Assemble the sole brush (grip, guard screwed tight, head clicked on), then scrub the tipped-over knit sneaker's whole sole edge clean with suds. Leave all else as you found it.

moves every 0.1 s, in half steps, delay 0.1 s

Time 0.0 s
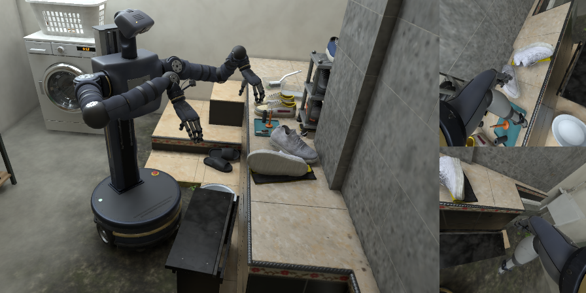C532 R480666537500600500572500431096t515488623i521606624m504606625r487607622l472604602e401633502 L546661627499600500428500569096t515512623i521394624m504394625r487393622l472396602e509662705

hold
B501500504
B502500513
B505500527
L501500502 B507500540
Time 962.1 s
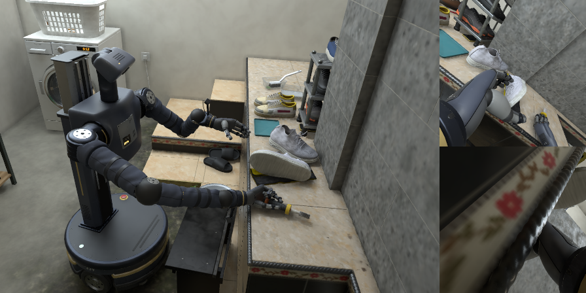C532 R571717494591498458542512590019t515528625i524565627m506560625r490541562l478540556e451681462 L533683569555524420418500443086t515504624i521403626m504403625r488403621l472403606e461724650

Rt500496500i500504500m500505500
Rt500492499i500508499m500509500r500500501
Rt500485500i499514499m500516501r500500502l500500501
Rt500479500i499520499m500522500l500500502
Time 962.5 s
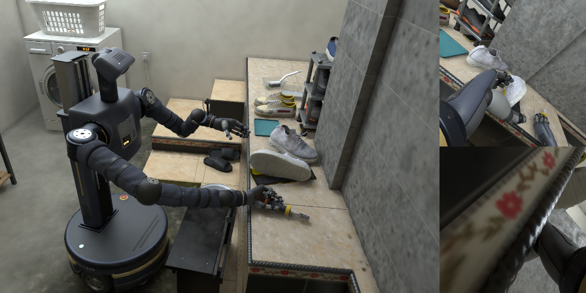C532 R571717494591498458542512590032t515523624i524571626m506568625r490541563l478540557e451681462 L533683569555524420418500443086t515504624i521403626m504403625r488403621l472403606e461724650

Rt500484500m500518500r500500502
hold
Rr500499501l501499501
hold
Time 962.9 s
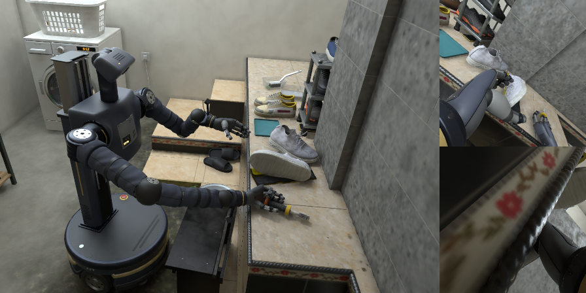C532 R571717494591498458542512590070t515504624i523589625m506589625r490541565l478540559e451681462 L533683569555524420418500443086t515504624i521403626m504403625r488403621l472403606e461724650

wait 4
R500500498
R497500496
R495498491
R494498489
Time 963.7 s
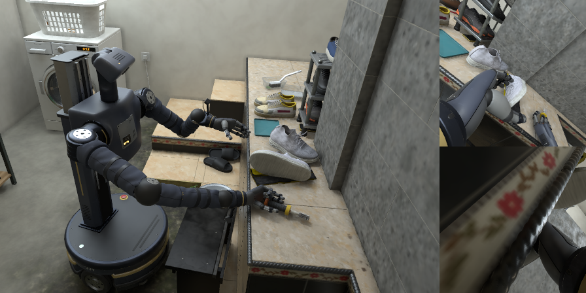C532 R571717493591498458542512590070t515504624i523589625m506589625r490540566l479539559e451682462 L533683569555524420418500443086t515504624i521403626m504403625r488403621l472403606e461724650

R494498487
R492500487
R492500487
R492498485
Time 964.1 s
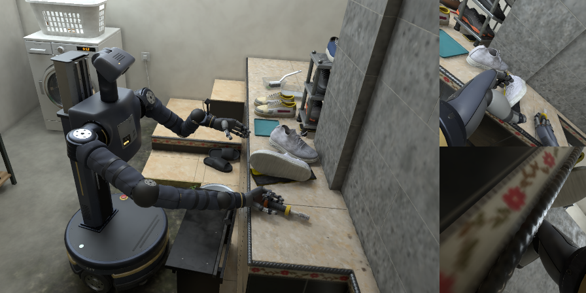C532 R569717490591498458542512590070t515504624i523589625m506589625r490540566l479539559e449681459 L533683569555524420418500443086t515504624i521403626m504403625r488403621l472403606e461724650

R494498485
R494498487
R492500487
R492500487
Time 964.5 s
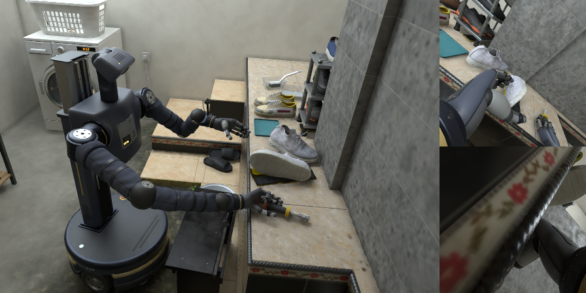C532 R568717487591498458542512590070t515504624i523589625m506589625r490540566l479539559e447681457 L533683569555524420418500443086t515504624i521403626m504403625r488403621l472403606e461724650

R495500491
R497500494
hold
hold
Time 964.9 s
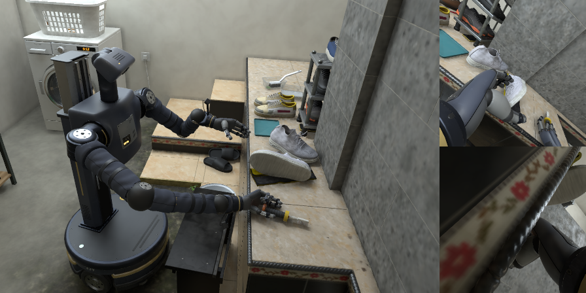C532 R567717485591498458542512590070t515504624i523589625m506589625r490540566l479539559e446681455 L533683569555524420418500443086t515504624i521403626m504403625r488403621l472403606e461724650

hold
hold
R500500498t500493500i500508500m500508500
R497498496e500490498
R497498494m500506500
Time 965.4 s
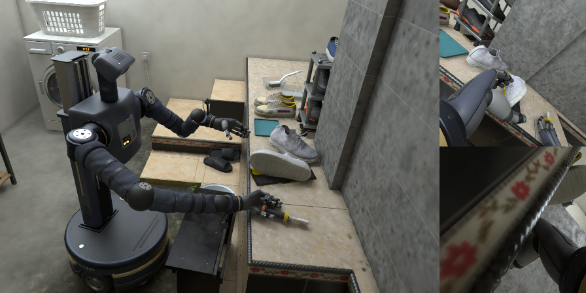C532 R567717485591498458542512590078t515500625i523594626m506593625r490540566l479539559e446682455 L533683569555524420418500443086t515504624i521403626m504403625r488403621l472403606e461724650

R497496494
hold
hold
R500494500
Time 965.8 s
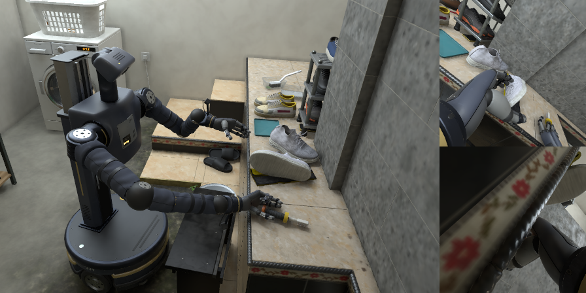C532 R566717484591498458542512590085t515497624i523597625m506597625r490540566l479539559e445680454 L533683569555524420418500443086t515504624i521403626m504403625r488403621l472403606e461724650

R500488500
R500480500
R500472500
R500466500
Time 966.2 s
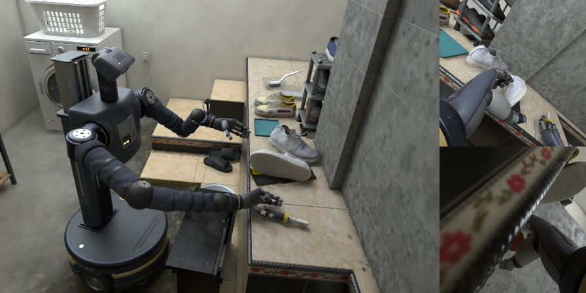C532 R566713484591498458542512590085t515497624i523597625m506597625r490540566l479539559e445679454 L533683569555524420418500443086t515504624i521403626m504403625r488403621l472403606e461724650

R500460500
R500450498
R498438498e499448492
R494428499e495436493
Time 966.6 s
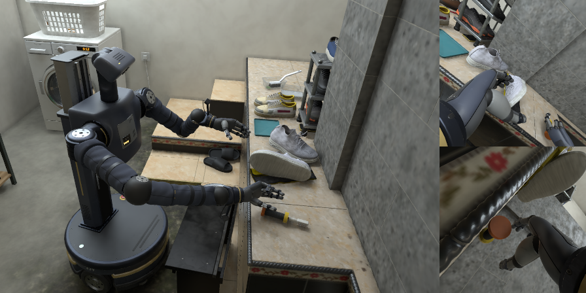C532 R566704484591498458542512590085t515497624i523597625m506597625r490540566l479539559e445673452 L533683569555524420418500443086t515504624i521403626m504403625r488403621l472403606e461724650

R488424500504500501500
R471432494520502497500
R454446490539504493500
R440460486551506491500
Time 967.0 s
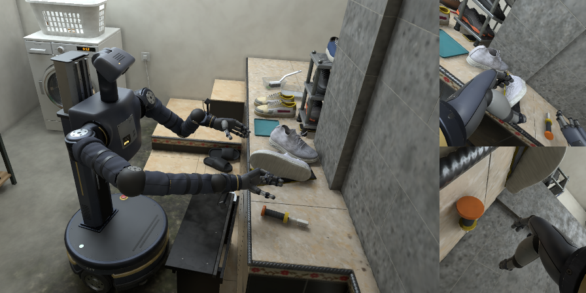C532 R562689483590501457543502590085t515497624i523597625m506597625r490540566l479539559e442661448 L533683570555524420418499443086t515504624i521403626m504403625r488403621l472403606e461724650

R429466483555506491500e441524449
R425468484557506488500e437524452
R425470484557506488500
R427470483555506489500
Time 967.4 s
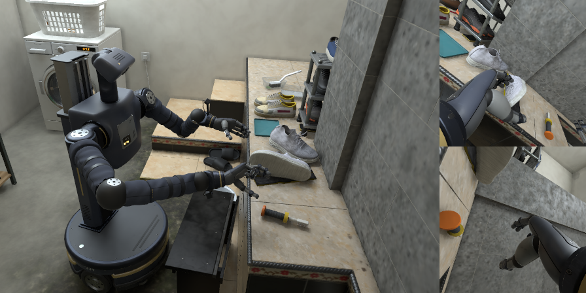C532 R546682480589514456546462580085t515497624i523597625m506597625r490540566l479539559e429665438 L533683569555524420418500443086t515504624i521403626m504403625r488403621l472403606e461725650

R431472485551506489500
R448480489539506493500
R469488492526504495500
R487494496 L500500500
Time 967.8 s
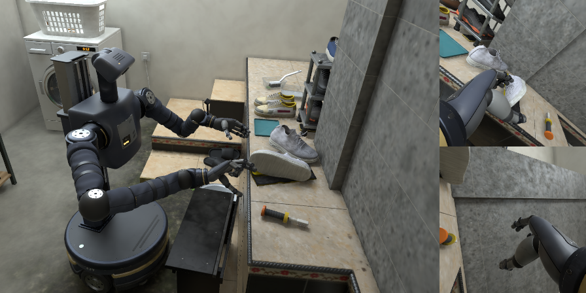C532 R533677477588523459546435561085t515497624i523597625m506597625r490540566l479539559e418671431 L532683569555524420418500443086t515504624i521403626m504403625r488403621l472403606e461724650

R496500499502500500500
hold
R500500500500500500500
hold
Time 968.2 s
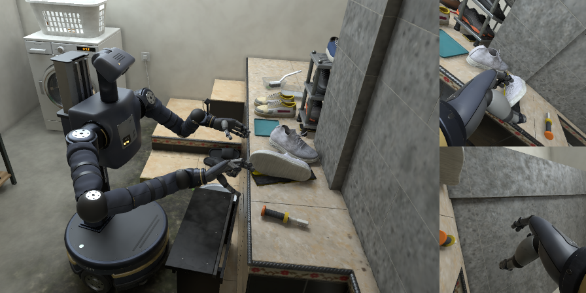C532 R532676477588524459546433559085t515497624i523597625m506597625r490540566l479539559e416672430 L532683569555524420418500443086t515504624i521403626m504403625r488403621l472403606e461725650

hold
hold
hold
hold
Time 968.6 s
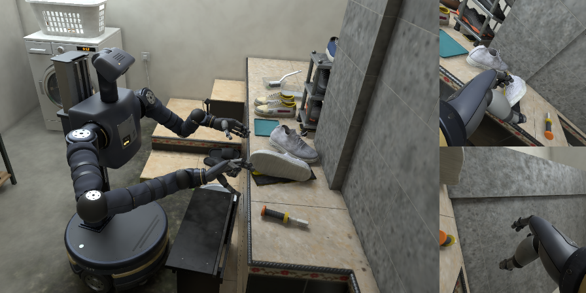C532 R532676476588524459546433559085t515497624i523597625m506597625r490540566l479539559e416672430 L532683569555524420418500443086t515504624i521403626m504403625r488403621l472403606e461725650

hold
hold
hold
hold
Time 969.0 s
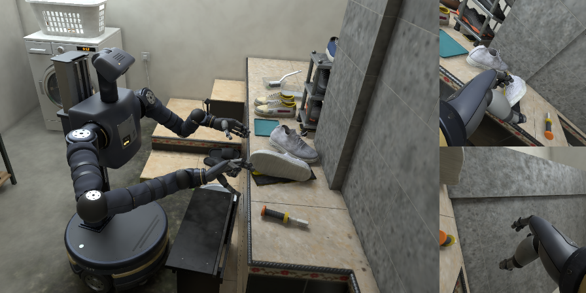C532 R532676476588524459546433559085t515497624i523597625m506597625r490540566l479539559e416672430 L532683569555524420418500443086t515504624i521403626m504403625r488403621l472403606e461725650

done
